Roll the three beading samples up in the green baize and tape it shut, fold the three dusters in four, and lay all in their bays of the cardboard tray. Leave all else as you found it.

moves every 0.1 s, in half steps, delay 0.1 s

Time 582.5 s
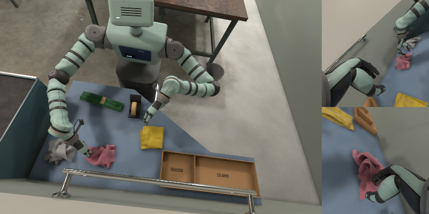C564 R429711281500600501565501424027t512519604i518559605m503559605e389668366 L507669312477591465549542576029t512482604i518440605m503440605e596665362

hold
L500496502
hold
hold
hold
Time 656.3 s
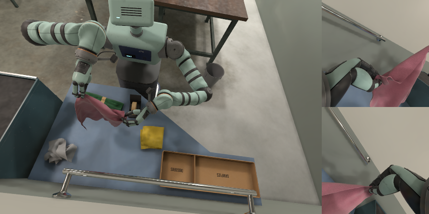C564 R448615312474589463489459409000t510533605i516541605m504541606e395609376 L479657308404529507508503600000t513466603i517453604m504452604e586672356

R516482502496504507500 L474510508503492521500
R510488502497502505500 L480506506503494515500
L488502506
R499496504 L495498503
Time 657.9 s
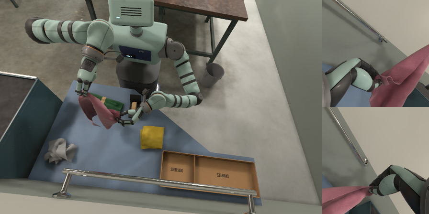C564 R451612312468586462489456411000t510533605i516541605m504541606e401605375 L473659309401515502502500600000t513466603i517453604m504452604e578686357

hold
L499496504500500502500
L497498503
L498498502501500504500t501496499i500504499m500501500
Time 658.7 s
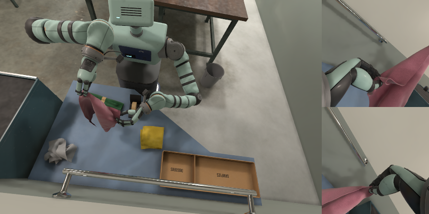C564 R451612312468586462489456411000t510533605i516541605m504541606e401605375 L473659309401511502502500600008t513470604i518450605m504449605e577689358

Lt500505500i500495500
L502498502
Lt500502500i500498500m500498500
Lt500503500i500498500m500497500
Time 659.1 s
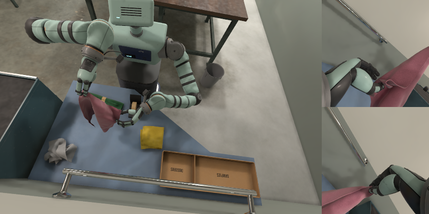C564 R451612312468586462489456411000t510533605i516541605m504541606e401605375 L473659309401511502502500600019t513476604i518444605m504445605e577689358

L503498503i500498500
L514502503
L524506501t500502500i500498500m500498500
L532510503i500499500
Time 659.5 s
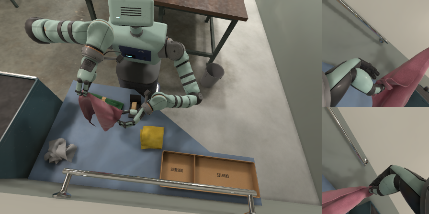C564 R451612312468586462489456411000t510533605i516541605m504541606e401605375 L475660309401511502502500600024t512479604i518442605m504442605e579689359

L538512504t500501500m500500501
L540512503500498502500
L542514503499496504500i500499500m500499500
L544518506501496504500t501495499i500502500m500501499
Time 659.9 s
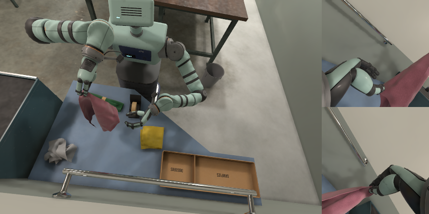C564 R451612312468586462489456411000t510533605i516541605m504541606e400605375 L484663309400510501501501600026t512480604i518442605m504442606e586689364

L546520506t500499500i500501500e540494533
L538516504500498502500m500501500e535490528
L528510504
L514504503
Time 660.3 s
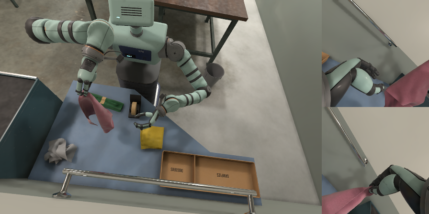C564 R451612312468586462489456411000t510533605i516541605m504541606e400605375 L494667310400508499499500600023t513478604i518442605m504442605e594688372

hold
hold
hold
hold
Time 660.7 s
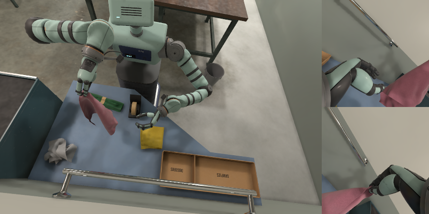C564 R451612312468586462489456411000t510533605i516541605m504541606e400605375 L495668310400508499499500600024t512479604i518442605m504442605e596688373

hold
hold
hold
hold
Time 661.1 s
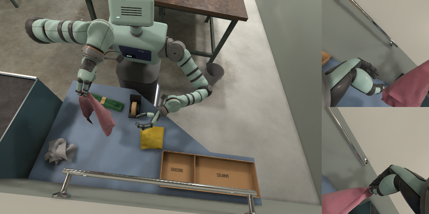C564 R451612312468586462489456411000t510533605i516541605m504541606e401605375 L495668310400508499499500600024t512479604i518442605m504442605e596688373

hold
hold
hold
hold
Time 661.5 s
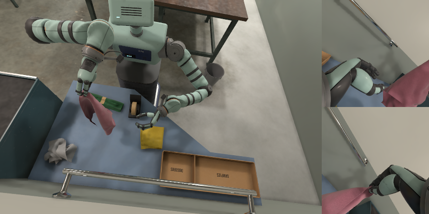C564 R451612312468586462489456411000t510533605i516541605m504541606e400605375 L495668310400508499499500600024t512479604i518442605m504442605e596688373

hold
hold
hold
hold
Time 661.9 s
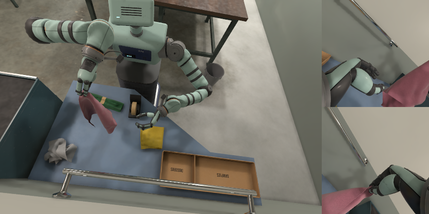C564 R451612312468586462489456411000t510533605i516541605m504541606e401605375 L495668310400508499499500600024t512479604i518442605m504442605e596688373

hold
hold
hold
hold
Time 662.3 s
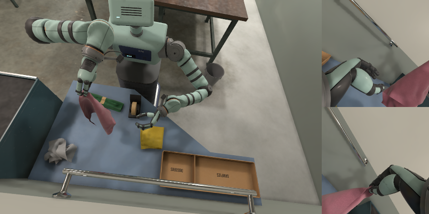C564 R451612312468586462489456411000t510533605i516541605m504541606e401605375 L495668310400508499499500600024t512479604i518442605m504442605e596688373

hold
hold
hold
hold
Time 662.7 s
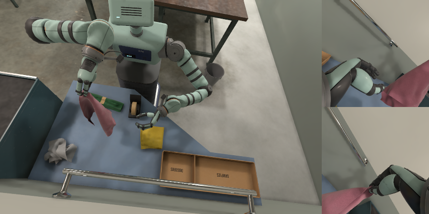C564 R451612312468586462489456411000t510533605i516541605m504541606e401605375 L495668310400508499499500600024t512479604i518442605m504442605e596688373

hold
hold
hold
hold
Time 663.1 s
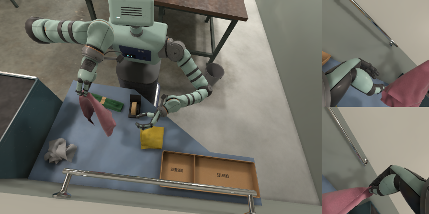C564 R451612312468586462489456411000t510533605i516541605m504541606e401605375 L495668310400508499499500600024t512479604i518442605m504442605e596688373

hold
hold
hold
hold
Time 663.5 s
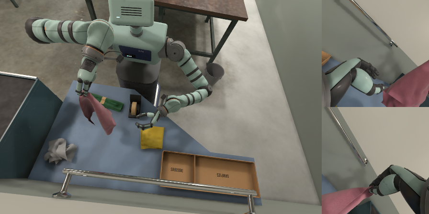C564 R451612312468586462489456411000t510533605i516541605m504541606e401605375 L495668310400508499499500600024t512479604i518442605m504442605e596688373

hold
hold
hold
hold
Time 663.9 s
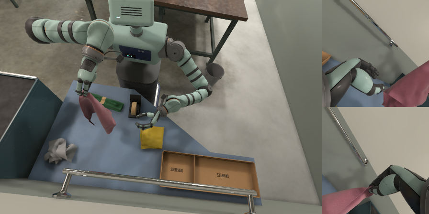C564 R451612312468586462489456411000t510533605i516541605m504541606e400605375 L495668310400508499499500600024t512479604i518442605m504442605e596688373

hold
hold
hold
hold
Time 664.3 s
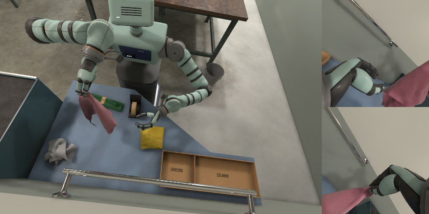C564 R451612312468586462489456411000t510533605i516541605m504541606e401605375 L495668310400508499499500600024t512479604i518442605m504442605e596688373

hold
hold
hold
hold
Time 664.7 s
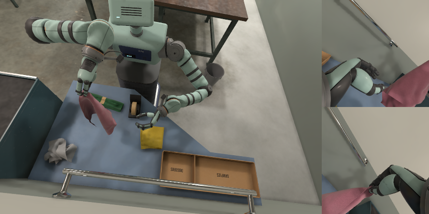C564 R451612312468586462489456411000t510533605i516541605m504541606e401605375 L495668310400508499499500600024t512479604i518442605m504442605e596688373

hold
hold
hold
hold
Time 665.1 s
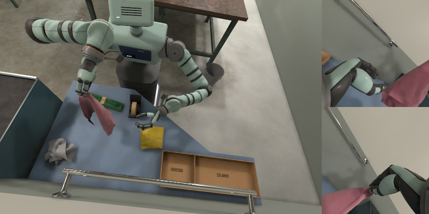C564 R451612312468586462489456411000t510533605i516541605m504541606e401605375 L495668310400508499499500600024t512479604i518442605m504442605e596688373

hold
hold
hold
hold
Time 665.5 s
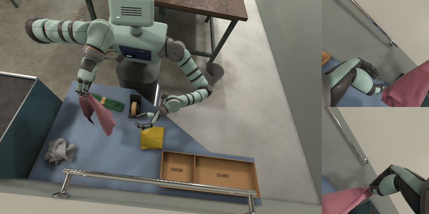C564 R451612312468586462489456411000t510533605i516541605m504541606e401605375 L495668310400508499499500600024t512479604i518442605m504442605e596688373

hold
R498492502498506500500 L497492505500498500500
R496484501498512502500 L494488507500494500500
R496476501498516502500 L490484508500492502500
R496474501496520501500 L488482508500492502500
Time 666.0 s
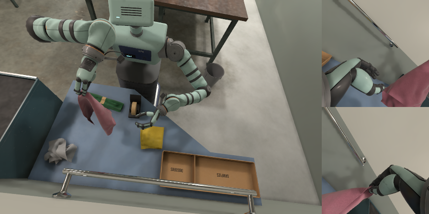C564 R451610312465586463484455412000t510533605i516541605m504541606e402603375 L494667310400507496496500600024t512479604i518442605m504442605e595689373

R494472501494522501500 L488480508500492500500
R494472501495522503500 L488478510500492500500
R493472503495522503500 L485480511500490500500
R493472503496522501500 L483478511498490500500
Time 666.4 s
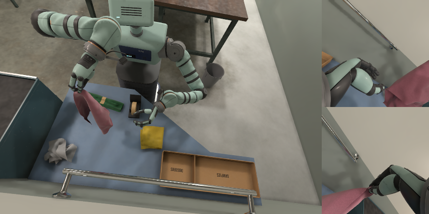C564 R450605311458584467470452417000t511533605i516541605m504541606e409598377 L491663311401507489489500599024t512479604i518442605m504442605e590694372

R492474500496522501500 L484478509498492500500
R492476500495522503500 L483478511500492500500
R492476500495522503500 L483478511500490500500
R492474500496522501500 L481478510500490500500
